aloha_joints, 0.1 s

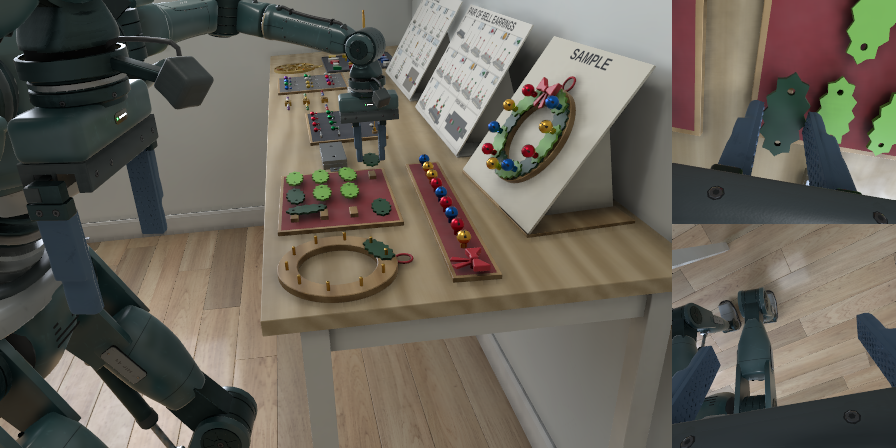R joints 114 79 -87 136 -67 105 -120, 281 -289 1044, 0 0 -100, 0 -100 0, 110. L joints 92 78 -105 96 89 -77 -64, 419 457 857, 1 1 -100, -99 -14 -1, 33. Torso joints 360. Base. Camera 503 -670 1253, -13 89 -43, 99 11 -7
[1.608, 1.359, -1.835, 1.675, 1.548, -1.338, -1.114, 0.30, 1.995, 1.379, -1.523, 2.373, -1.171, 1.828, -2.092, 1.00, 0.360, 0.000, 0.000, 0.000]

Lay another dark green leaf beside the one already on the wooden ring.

[1.656, 1.372, -1.788, 1.755, 1.557, -1.430, -1.210, 0.22, 1.995, 1.379, -1.522, 2.373, -1.171, 1.828, -2.092, 1.00, 0.360, 0.000, 0.000, 0.000]
